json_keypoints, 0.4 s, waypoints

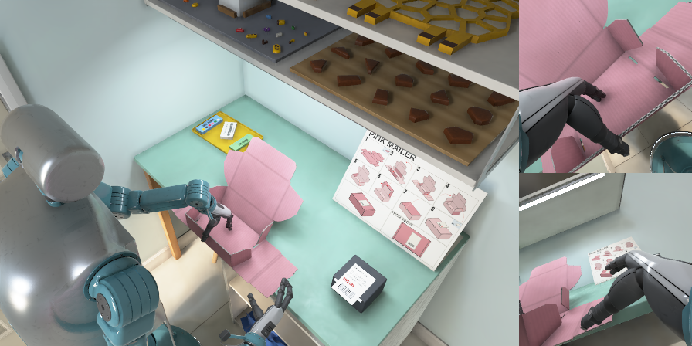R 386 -276 867, 62 76 -19, 74 -49 46, 96, tips 16 -12 123, 22 106 124, 4 106 125. L 421 8 837, -33 -1 -94, -94 -2 33, 96, tips 15 11 123, 21 -104 125, 4 -106 126. Base. Camera 4 -687 1962, 46 51 -73, 73 -69 -3
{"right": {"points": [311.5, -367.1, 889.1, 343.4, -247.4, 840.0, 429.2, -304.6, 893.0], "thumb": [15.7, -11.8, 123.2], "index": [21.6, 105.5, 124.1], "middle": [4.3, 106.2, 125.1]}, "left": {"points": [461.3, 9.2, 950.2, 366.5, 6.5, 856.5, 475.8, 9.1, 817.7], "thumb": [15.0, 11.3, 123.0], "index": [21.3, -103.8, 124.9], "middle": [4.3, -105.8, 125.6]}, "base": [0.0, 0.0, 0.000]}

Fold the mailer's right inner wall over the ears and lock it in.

{"right": {"points": [314.1, -367.5, 870.0, 345.8, -247.9, 820.6, 431.8, -305.0, 873.5], "thumb": [15.6, -12.3, 123.1], "index": [22.0, 106.1, 123.8], "middle": [4.5, 106.8, 124.9]}, "left": {"points": [461.1, 11.1, 938.3, 365.4, 9.1, 845.5, 474.4, 11.6, 805.6], "thumb": [15.7, 4.9, 124.4], "index": [21.3, -105.5, 124.1], "middle": [5.0, -114.0, 124.8]}, "base": [-0.2, -0.6, 0.000]}
